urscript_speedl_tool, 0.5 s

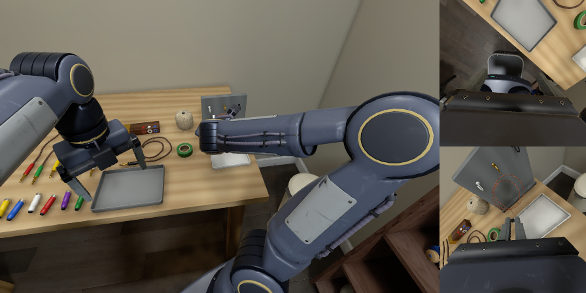R -13 456 506, 0 67 74, 86 38 -34, 8. L -223 350 257, 0 100 0, 73 0 68, 110. Camera 569, 0 70 71, 100 0 0

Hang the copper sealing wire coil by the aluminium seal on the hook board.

speedl(in_tool([0.069, -0.013, 0.069, 0.49, 0.65, 0.32]), a=5) # right
rq_move(255) # right
speedl(in_tool([0.000, 0.000, 0.000, 0.00, 0.00, 0.00]), a=5) # left
rq_move(0) # left
